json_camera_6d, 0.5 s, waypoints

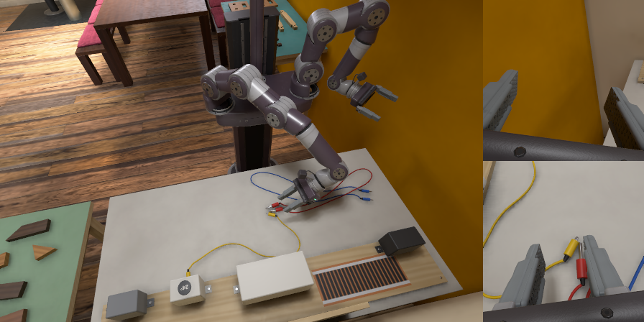R 161 158 887, -73 57 37, -30 -76 58, 43. L 562 -207 929, 68 60 -41, -67 74 -2, 94. Base. Camera 897, -5 -60 -79
{"right": {"position": [0.161, 0.158, 0.887], "rotation": [-0.610, -0.316, -0.727, -0.301, -0.757, 0.581], "gripper": 0.043}, "left": {"position": [0.562, -0.207, 0.929], "rotation": [-0.292, -0.286, -0.912, -0.668, 0.744, -0.020], "gripper": 0.094}, "base": [0.000, 0.000, 0.000]}

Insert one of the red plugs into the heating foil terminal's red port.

{"right": {"position": [0.103, 0.164, 0.930], "rotation": [-0.629, -0.270, -0.729, -0.351, -0.738, 0.576], "gripper": 0.016}, "left": {"position": [0.562, -0.207, 0.928], "rotation": [-0.293, -0.287, -0.912, -0.667, 0.744, -0.020], "gripper": 0.094}, "base": [0.000, 0.000, 0.000]}
